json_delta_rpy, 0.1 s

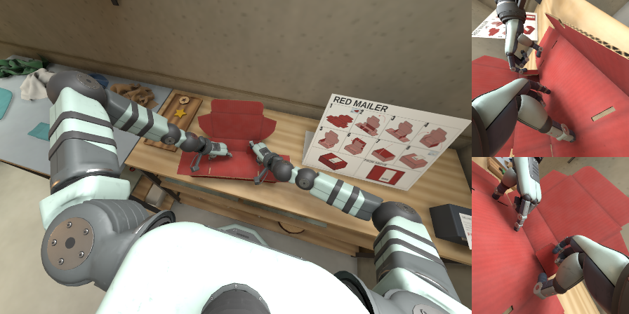R 476 52 814, 26 25 -93, 68 63 36, 29, tips 13 11 91, 13 69 91, 5 37 63, -8 34 55. L 432 188 792, 17 6 -98, -45 89 -2, 57, tips 12 10 103, 14 -83 105, 5 -37 63, -8 -34 55. Base. Head 18 62. Camera 110 19 1462, 45 14 -88, 30 -95 0

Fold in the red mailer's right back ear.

{"right": {"position": {"x": 1.2, "y": 1.8, "z": -1.0}, "rotation": {"roll": -0.1, "pitch": 0.0, "yaw": -0.3}, "grip": 0.37}, "left": {"position": {"x": 0.3, "y": 0.1, "z": -0.2}, "grip": 0.53}}
